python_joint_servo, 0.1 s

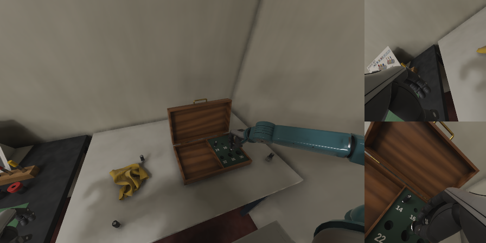R joints 40 80 -60 113 39 -47 60, 442 -411 925, 0 0 -100, 99 -15 0, 10, tips 15 33 124, 23 58 124, 6 60 125. L joints 68 94 -101 137 13 -59 96, 345 407 945, 8 4 -100, -92 -37 -9, 36, tips 15 -22 124, 24 -72 125, 6 -72 125. Torso joints 373. Base. Camera 128 -26 1439, 73 -23 -64, -31 -95 0
right.servo_j([0.690, 1.394, -1.047, 1.973, 0.672, -0.824, 1.051])
right.gripper.move(0.010)
right.move_thumb(0.015, 0.033, 0.124)
right.move_index(0.023, 0.058, 0.124)
right.move_middle(0.006, 0.060, 0.125)
left.servo_j([1.183, 1.649, -1.768, 2.396, 0.233, -1.026, 1.667])
left.gripper.move(0.036)
left.move_thumb(0.015, -0.022, 0.124)
left.move_index(0.024, -0.072, 0.125)
left.move_middle(0.006, -0.072, 0.125)
torso.move(0.373)
base.move(0.000, 0.000, 0.000)

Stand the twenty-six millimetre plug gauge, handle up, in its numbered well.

right.servo_j([0.674, 1.362, -1.086, 1.907, 0.612, -0.782, 1.084])
right.gripper.move(0.000)
right.move_thumb(0.015, 0.042, 0.122)
right.move_index(0.023, 0.055, 0.124)
right.move_middle(0.006, 0.056, 0.123)
left.servo_j([1.182, 1.648, -1.770, 2.395, 0.231, -1.026, 1.669])
left.move_thumb(0.015, -0.021, 0.124)
left.move_index(0.024, -0.073, 0.125)
